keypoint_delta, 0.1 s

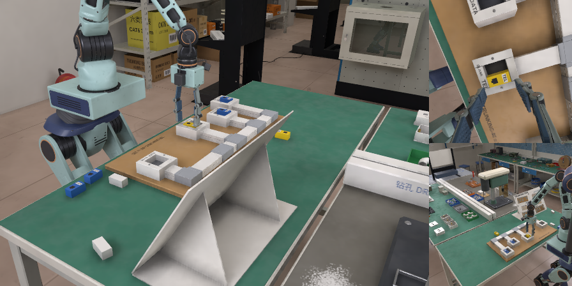R -82 528 1250, 0 100 0, 84 0 -55, 64. Base. Camera 613, 1 45 89, 100 -2 0

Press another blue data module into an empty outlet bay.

R468493457508500510493500490 B500500500
